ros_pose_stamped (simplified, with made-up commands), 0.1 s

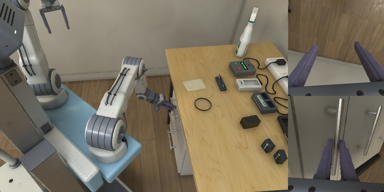R 808 -116 28, 54 -54 -65, -46 46 -76, 13. L 525 430 500, 0 0 -100, -91 43 0, 80. Camera 85 -551 1043, 50 46 -73, 66 -75 -3
right_pose: {position: {x: 0.8080, y: -0.1155, z: 0.0280}, orientation: {x: -0.348, y: 0.838, z: -0.388, w: 0.162}}
right_gripper: {position: 0.0133}
left_pose: {position: {x: 0.5254, y: 0.4299, z: 0.5003}, orientation: {x: 0.536, y: -0.844, z: 0.000, w: 0.002}}
left_gripper: {position: 0.0800}

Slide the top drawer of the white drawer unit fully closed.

right_pose: {position: {x: 0.8095, y: -0.1188, z: 0.0294}, orientation: {x: -0.344, y: 0.838, z: -0.391, w: 0.163}}
right_gripper: {position: 0.0387}
left_pose: {position: {x: 0.5259, y: 0.4293, z: 0.5004}, orientation: {x: 0.536, y: -0.844, z: 0.000, w: 0.002}}
